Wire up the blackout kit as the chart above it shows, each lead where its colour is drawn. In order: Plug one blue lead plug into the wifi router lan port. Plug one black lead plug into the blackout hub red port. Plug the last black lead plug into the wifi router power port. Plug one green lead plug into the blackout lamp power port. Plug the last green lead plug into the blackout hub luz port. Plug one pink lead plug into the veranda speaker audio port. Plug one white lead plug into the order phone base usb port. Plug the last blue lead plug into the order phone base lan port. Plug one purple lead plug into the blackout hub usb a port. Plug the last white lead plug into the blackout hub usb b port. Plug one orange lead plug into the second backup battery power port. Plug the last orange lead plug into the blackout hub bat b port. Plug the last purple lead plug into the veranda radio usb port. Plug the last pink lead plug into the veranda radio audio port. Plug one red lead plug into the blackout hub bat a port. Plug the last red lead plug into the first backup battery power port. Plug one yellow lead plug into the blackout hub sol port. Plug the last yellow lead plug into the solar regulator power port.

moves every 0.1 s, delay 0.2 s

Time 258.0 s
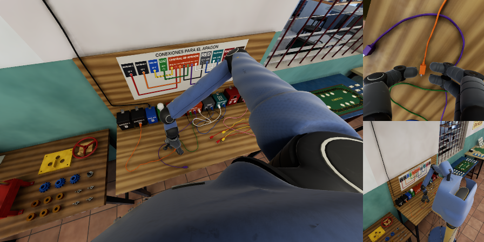C555 R485716340502600502431500572024t500476659i515523660m485523660e563582392 E480554

R500506498500498500500
R500512498500496500500
R500515498
R499515499
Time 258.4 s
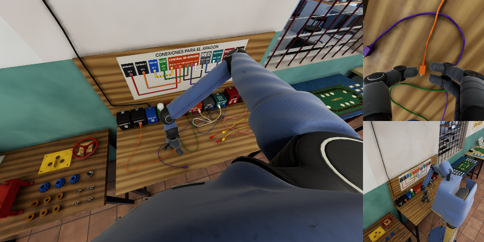C555 R485719339502600501429501570024t500476659i515523660m485523660e563584392 E480554

R499513499
R499509499e502506498
R500504499e502501499
R500502499
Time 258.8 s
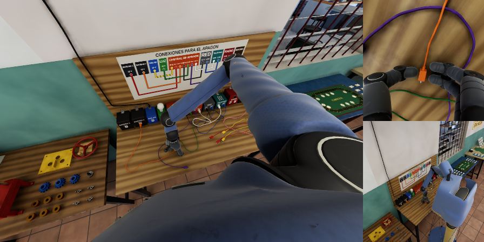C555 R485725339502600501428501569024t500476659i515522659m485523660e562588391 E480554

R500502499501499500500
hold
R500501499500500500500m500500501
Rt500503501i500497502m500496501
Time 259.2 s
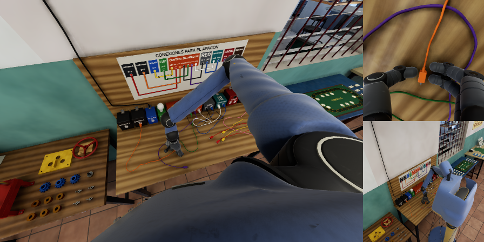C555 R485725340502600502428500569024t500476658i515522659m485523660e562588391 E480554

Rt500504500i500496501
Rt500504500m500495500
Rt500504500i500495500m500495500
Rm500495500
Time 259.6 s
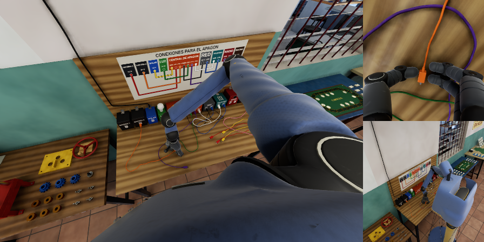C555 R485725340501600502428500569018t500479658i515519660m485519660e563588391 E480554

Rt500503500i500496500m500495500
Rt500498500i500496500m500501500
Ri500496501m500501500
Ri500496501
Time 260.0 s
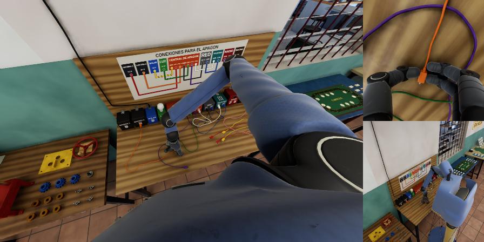C555 R485725340502600502428500569011t500482658i515515659m485515660e563588391 E480554

Rt500499501i500496501
Ri500496501
Ri500496501
Ri500496501
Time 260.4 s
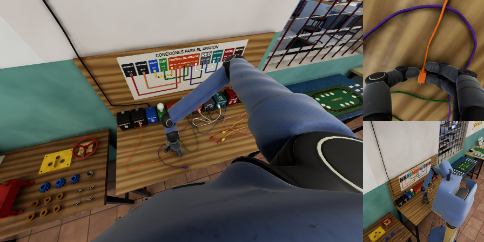C555 R485725340501600502428500569011t500480658i515511659m485516660e563588391 E480554

Ri500496500
Ri500495500
Ri500499500
Rt500505499i500498499m500497499
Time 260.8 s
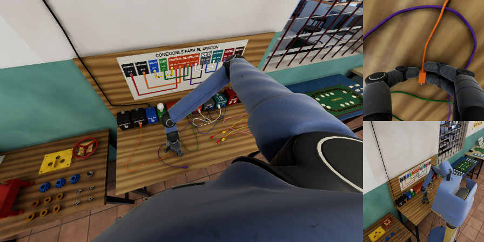C555 R485725340501600502428500569010t500480658i515508660m485516660e563588391 E480554

Rt500509496i500495497m500494497
Rt500512495i500492496m500491496
Rt500511495
hold
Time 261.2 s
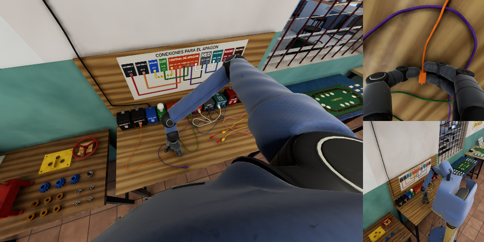C555 R485725340501600502428500569008t500482658i515509659m485515659e563588391 E480554

Ri500491496
hold
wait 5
R500491499
R501479501500499499500
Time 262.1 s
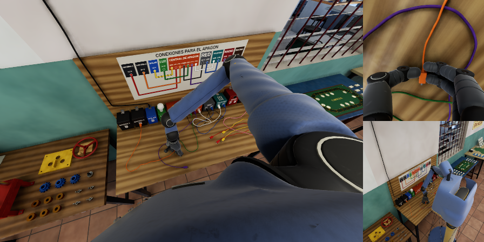C555 R485725340501600502428500569007t500483658i515508659m485515659e563588391 E480554

R504465512499494499500t500509496i500492496e511470505
R507457523498488498500t500508496m500493497e517458506
R511455534497483496500i500493496e521454505
R513458541496480495500t500509496i500492496m500492497e521454503
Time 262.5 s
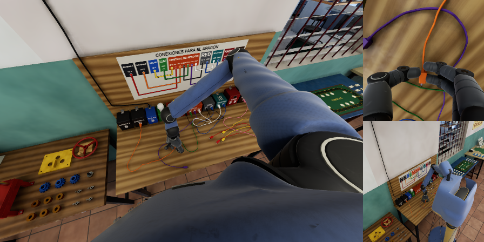C555 R487712345503600501422501562007t500483658i515509660m485515660e567576393 E480554

R515468549495476494500t500510495i500491495m500491496e517460501
R516481554496474493500i500490495e509471500
R516498555496473493500t500510495m500490495
R516512555497473492500
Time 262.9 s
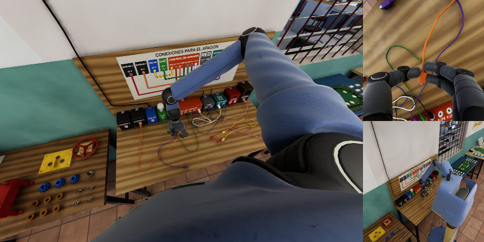C555 R493699365511599497406511532007t500483658i515509660m485515660e573560393 E480554

R516520554499473492500
R514521553500473492500
R511524551501475491500e465502504
R505525547502479490500e455503504
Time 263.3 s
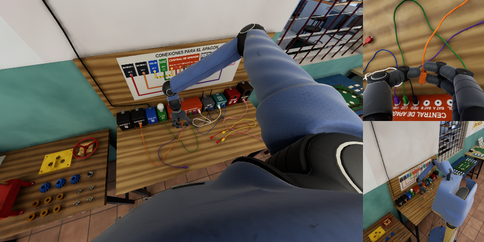C555 R501707389523597499403522492006t500483658i515508660m485515660e568560394 E480554

R498521538503485490500e456511502
R493515525503491492500e461514501
R495509511502496495500
Rt500509495i500491495m500491496
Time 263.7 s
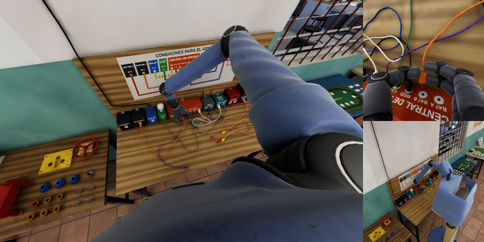C555 R502716406535594506411535471006t500483658i515508660m485515660e551561395 E480554

Rt500508496i500492496m500492496
Rt500507497i500493496m500493497
R499499499501500500500
hold
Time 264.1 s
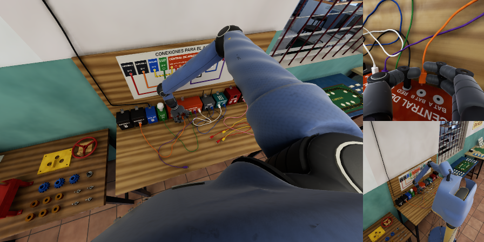C555 R501715407536593508412537470007t500483658i515509661m485515660e549561395 E480554

hold
hold
R498499503500500503500
R496498508500500505500
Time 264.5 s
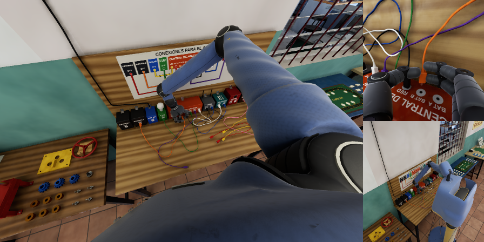C555 R501715407536593508412536471007t500483658i515509661m485515660e549561395 E480554

R497497508t500508496i500492496m500492496
R497497506
R497498505
R497499504
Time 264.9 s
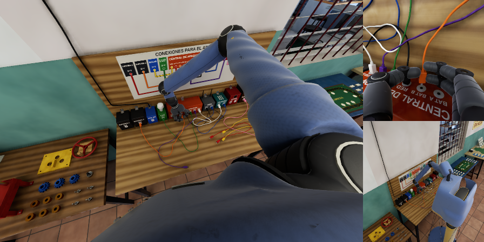C555 R500715411532594508410533471007t500483658i515509661m485515660e551560395 E480554

R498499503500500501500
R499499503
R499498505t500509496i500491495
R498498505t500510495m500491496
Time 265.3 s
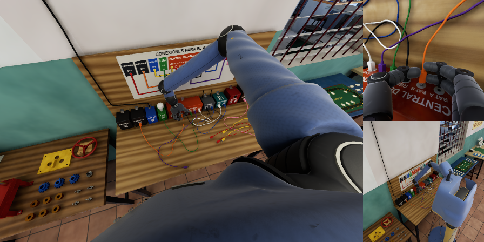C555 R499715413531595508410532471007t500483658i515509661m485515660e552560395 E480554

R497498506t500511494i500490494m500490495
R497499507
R497498509
R497498508e499508500
